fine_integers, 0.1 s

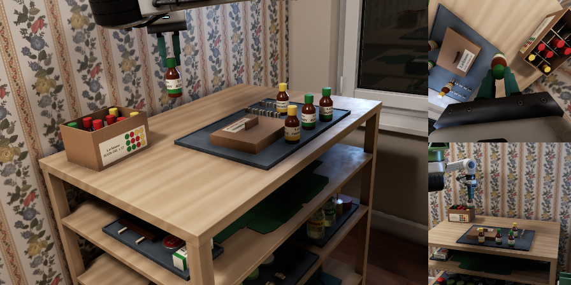R 802 -14 235, -1 0 -100, 65 76 -1, 23. Base. Camera 50 644 412, 64 -67 -38, -74 -66 -8
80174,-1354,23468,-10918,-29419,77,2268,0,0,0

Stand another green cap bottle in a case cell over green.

82527,3644,23527,-10906,-29433,5,0,7,6,3
